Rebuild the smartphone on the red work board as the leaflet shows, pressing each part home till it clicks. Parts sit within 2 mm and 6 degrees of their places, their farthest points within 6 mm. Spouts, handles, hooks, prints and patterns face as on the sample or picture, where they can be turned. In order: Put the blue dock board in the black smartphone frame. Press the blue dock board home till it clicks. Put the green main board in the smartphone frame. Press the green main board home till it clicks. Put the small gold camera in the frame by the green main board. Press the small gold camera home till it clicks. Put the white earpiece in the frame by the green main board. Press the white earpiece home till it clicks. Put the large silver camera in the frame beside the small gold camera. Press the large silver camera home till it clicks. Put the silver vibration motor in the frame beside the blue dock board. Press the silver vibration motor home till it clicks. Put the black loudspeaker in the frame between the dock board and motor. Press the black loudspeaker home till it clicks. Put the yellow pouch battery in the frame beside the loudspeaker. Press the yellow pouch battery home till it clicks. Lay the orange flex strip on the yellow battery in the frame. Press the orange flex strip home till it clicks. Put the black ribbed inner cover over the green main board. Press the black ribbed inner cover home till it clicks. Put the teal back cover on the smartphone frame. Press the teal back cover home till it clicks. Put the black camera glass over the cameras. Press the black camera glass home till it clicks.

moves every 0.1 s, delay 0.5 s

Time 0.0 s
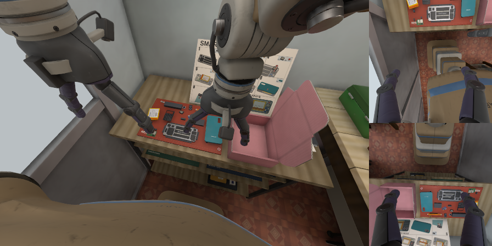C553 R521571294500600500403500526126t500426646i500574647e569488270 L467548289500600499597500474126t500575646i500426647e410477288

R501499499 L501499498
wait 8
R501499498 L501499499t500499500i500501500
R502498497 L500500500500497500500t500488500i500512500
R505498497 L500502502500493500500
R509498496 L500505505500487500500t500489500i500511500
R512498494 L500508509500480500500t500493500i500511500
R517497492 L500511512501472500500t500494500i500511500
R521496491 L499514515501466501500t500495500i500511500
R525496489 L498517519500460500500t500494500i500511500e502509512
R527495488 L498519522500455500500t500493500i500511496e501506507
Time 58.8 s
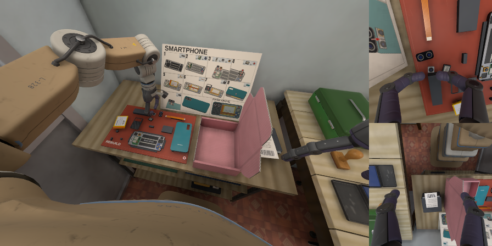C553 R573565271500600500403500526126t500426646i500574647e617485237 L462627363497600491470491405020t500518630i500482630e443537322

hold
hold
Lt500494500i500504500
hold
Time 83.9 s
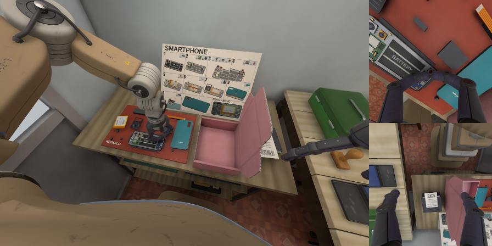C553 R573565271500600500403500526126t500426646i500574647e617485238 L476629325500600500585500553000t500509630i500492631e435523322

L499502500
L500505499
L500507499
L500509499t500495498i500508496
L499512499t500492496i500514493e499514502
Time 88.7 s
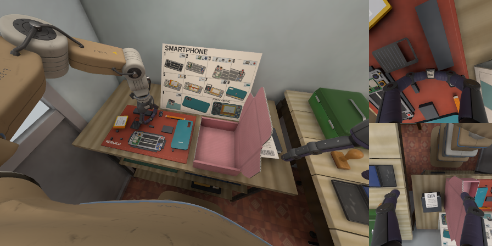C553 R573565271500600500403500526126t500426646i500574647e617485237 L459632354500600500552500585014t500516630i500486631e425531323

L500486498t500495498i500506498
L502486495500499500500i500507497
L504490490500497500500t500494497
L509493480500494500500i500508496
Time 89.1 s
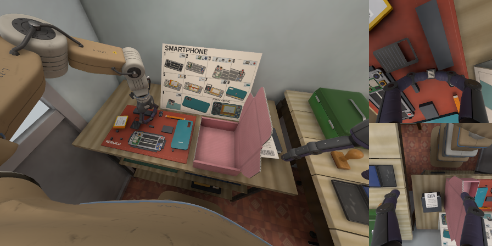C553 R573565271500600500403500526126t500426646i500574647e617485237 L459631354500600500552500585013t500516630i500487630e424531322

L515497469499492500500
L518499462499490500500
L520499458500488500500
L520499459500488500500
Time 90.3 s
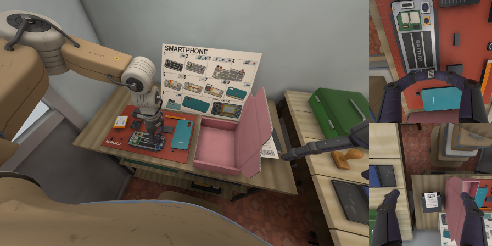C553 R573565271500600500403500526126t500426646i500574647e617485238 L473625324500600500525500597012t500516630i500487631e426529323

L499504499e501501501
L499509499e503505500
L500510499e504506501
L500508499
L499504499
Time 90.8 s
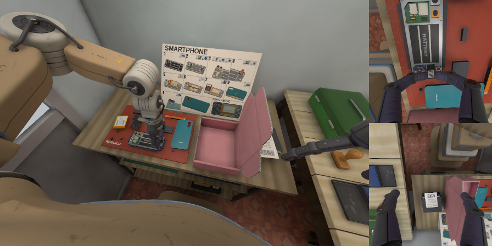C553 R573565271500600500403500526126t500426646i500574647e617485238 L475626321500600501523500597012t500516630i500487631e428530323

hold
hold
hold
Lt500497498i500504498
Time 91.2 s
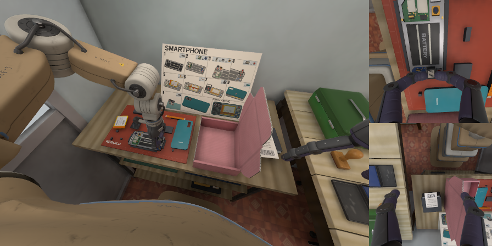C553 R573565271500600500403500526126t500426646i500574647e617485238 L475629321500600500523500597012t500516630i500487631e429531323

Lt500501500i500501500
Lt500502500i500498500
Lt500504500i500495500
Li500496500
Lt500502500i500496500
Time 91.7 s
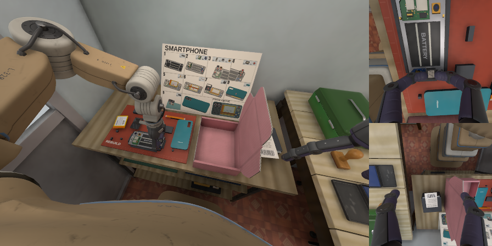C553 R573565271500600500403500526126t500426646i500574647e617485238 L474630321500600500523500597012t500516630i500487631e429532323

L500499499i500498500
hold
L500498499
L500496499
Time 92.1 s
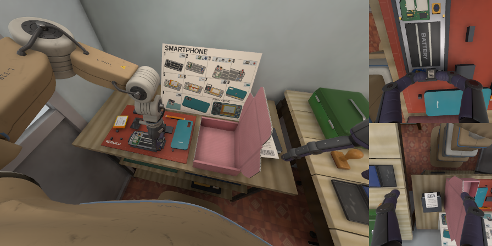C553 R573565271500600500403500526126t500426646i500574647e617485238 L474630321500600500523500597018t500518630i500484631e429532323

L499495499
hold
Lt500499500
hold
hold
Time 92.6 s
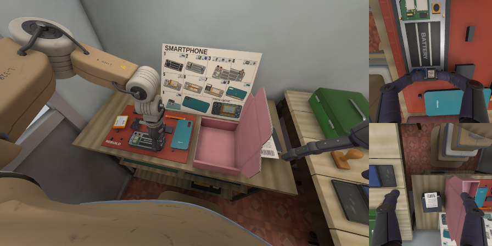C553 R573565271500600500403500526126t500426646i500574647e617485238 L475630321500600500523500597022t500520630i500482631e429532323

Lt500495500i500505500
hold
Lt500496500i500505500
Lt500497500i500505500
Lt500497500i500505500
Lt500497500i500505500
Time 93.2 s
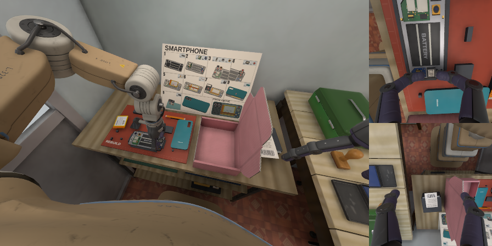C553 R573565271500600500403500526126t500426646i500574647e617485238 L474629321500600500523500597021t500519630i500482631e429531323

Lt500496500i500505500
Lt500496500i500505500
Lt500496500i500505500
Lt500496500
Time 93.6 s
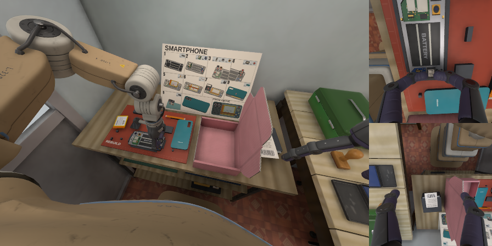C553 R573565271500600500403500526126t500426646i500574647e617485238 L474629321500600500523500597009t500513630i500488631e429531323

L500500499t500500499i500502498
L500502500t500498498i500505497
L500505500
L500508500500499500500t500495497i500509495
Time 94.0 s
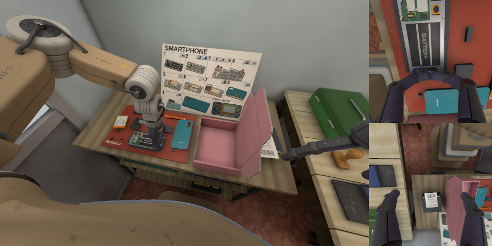C553 R573565271500600500403500526126t500426646i500574647e617485238 L474629321500600500523500597000t500509630i500493631e429531323

L500510500t500492496i500514492
L500512500t500491496i500515492
L499512499
L499512499
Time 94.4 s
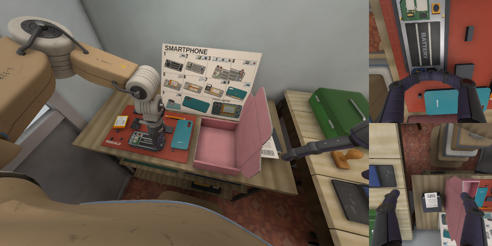C553 R573565271500600500403500526126t500426646i500574647e617485238 L475630321500600500523500597000t500508629i500495630e429532323

hold
Li500515495
hold
L499509498t500496500i500511498
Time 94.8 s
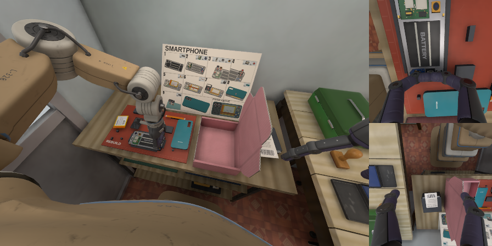C553 R573565272500600500403500526126t500426646i500574647e617486239 L475631322500600501523499597000t500506627i500495627e430533324

L499503498t500508505i500495505
L499496498t500523509i500476510
L499489499t500527509i500468510
L496486499500498500500t500527506i500467507
L492488502500493500500t500515502i500480502
L483492507500484500500t500505501i500493500
L472496513500473500500i500501500
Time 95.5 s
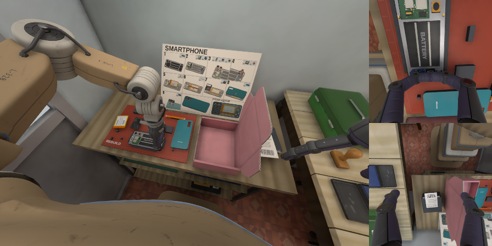C553 R574565272500600500403500526126t500426646i500574647e617486239 L475631322500600500523500597000t500507627i500495627e429533324

L463498518500464499500i500502500
L456499522500456499500
L453499522500453500500e463500489
L451499523500452500500
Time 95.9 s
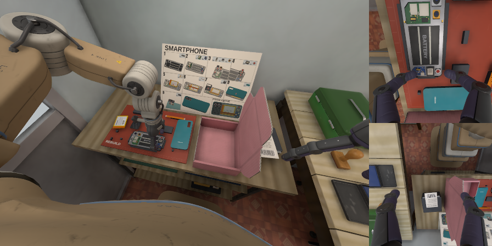C553 R573564271500600500403500526126t500426646i500574647e617485238 L473626322500600500518500598058t500537636i500463637e427530323

L452498523500452500500
L452498523500452501500
L456498522500456501500
L461498520501460500500
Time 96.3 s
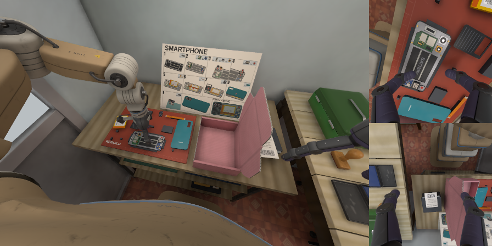C553 R573564271500600500403500526126t500426646i500574647e617485237 L459625330501600500468500595058t500537637i500463637e412531320

L469498514501469500500
L479498509500479501500
L488498505500488501500
hold
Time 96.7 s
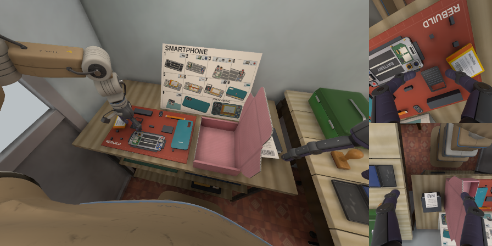C553 R573564271500600500403500526126t500426646i500574647e617485237 L438625340500600500413500549058t500537637i500463637e398532314

hold
hold
hold
hold
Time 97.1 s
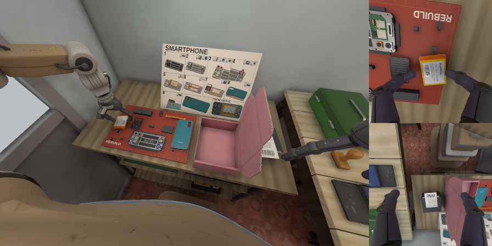C553 R574564271500600500403500526126t500426646i500574647e617485238 L425625347500600500400500504058t500537637i500463637e393533311

L502498499
hold
hold
hold
